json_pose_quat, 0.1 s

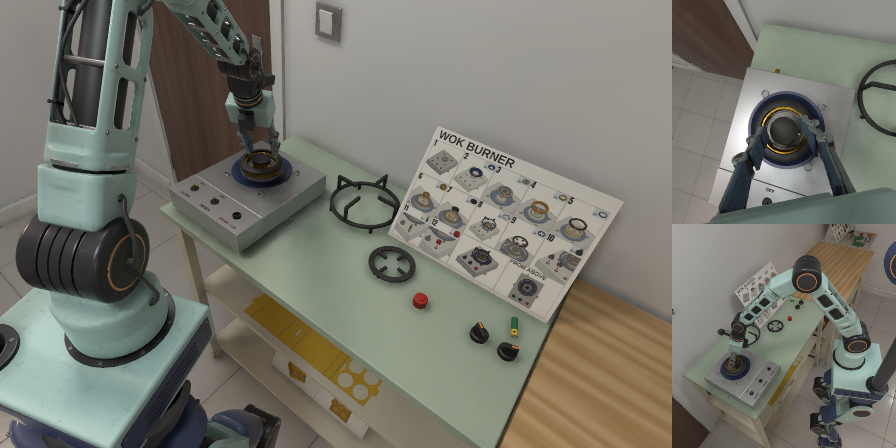R 605 57 156, 35 5 -93, 15 -99 0, 57. Base. Camera -206 -373 739, 71 18 -68, 32 -95 7
{"arm": {"position": [0.605, 0.057, 0.156], "rotation": [0.014, -0.981, -0.074, -0.181], "gripper": 0.057}, "base": [0.000, 0.000, 0.000]}

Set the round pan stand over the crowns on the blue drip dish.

{"arm": {"position": [0.617, 0.020, 0.168], "rotation": [0.006, -0.984, -0.022, -0.175], "gripper": 0.076}}
